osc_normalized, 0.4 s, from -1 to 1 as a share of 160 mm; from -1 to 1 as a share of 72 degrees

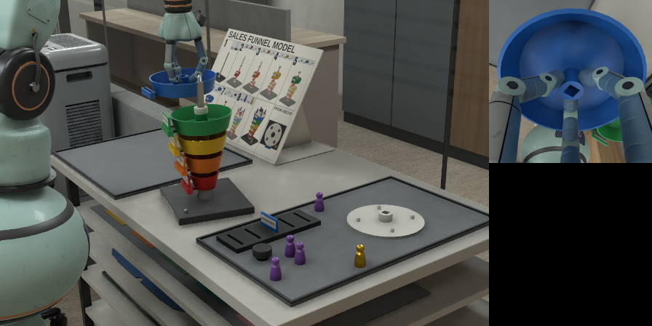R 408 197 1020, 1 1 -100, -2 -100 -1, 19, tips 0 -16 146, 16 9 145, -16 9 146. Base. Camera -327 -1188 1389, 51 79 -34, 83 -55 -3

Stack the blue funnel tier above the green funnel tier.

[-0.235, -0.381, 0.464, -0.001, 0.006, -0.057, 0.76, 0.000, 0.000, 0.000, 0.000, 0.000, 0.000, 0.000, 0.000, 0.000, 0.000, 0.000, 0.000]
